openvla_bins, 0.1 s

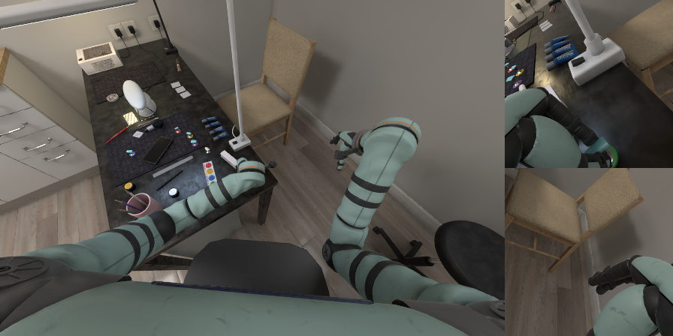R 263 -44 526, 1 52 86, 7 -86 51, 81, tips 13 -10 103, 18 89 104, 3 90 105. L -16 9 695, 21 35 91, 62 67 -40, 0, tips 12 -28 105, 14 -45 106, 5 -36 61. Base. Head 4 53. Camera 620, -1 -51 -86

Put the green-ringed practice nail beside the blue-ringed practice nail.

128 128 128 128 128 128 255 128 128 128 128 128 128 128 128 128 128 128 128 128 128 128 0 128 128 128 128 128 128 128 128 128 128 128 128 128 128
